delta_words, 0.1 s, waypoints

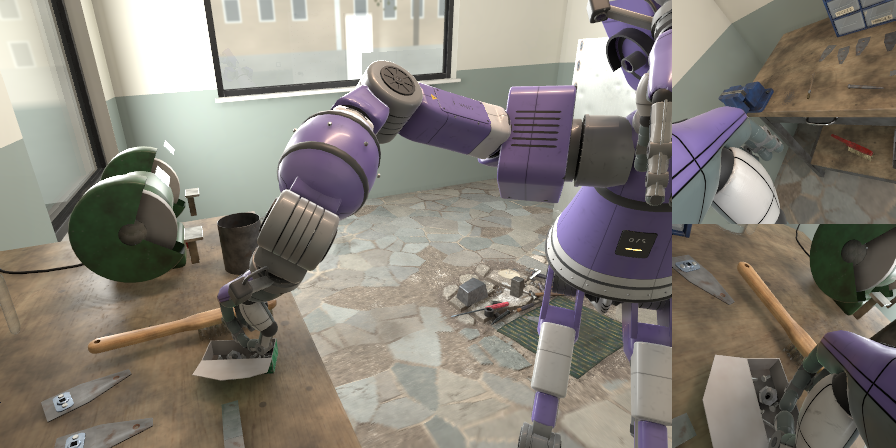R -137 365 466, 0 100 0, -75 1 66, 0, tips 17 37 106, 19 53 108, 7 44 67, -10 41 60. L 305 126 398, 0 100 0, 45 0 89, 96, tips 15 12 123, 21 -106 124, 4 -106 125, -13 -107 122. Camera 1291, -2 37 93, 100 6 0

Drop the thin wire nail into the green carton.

R right 0 tipaway 0 open 13t499487500i498515500m500501504r500499505 L right 0 tipaway 0
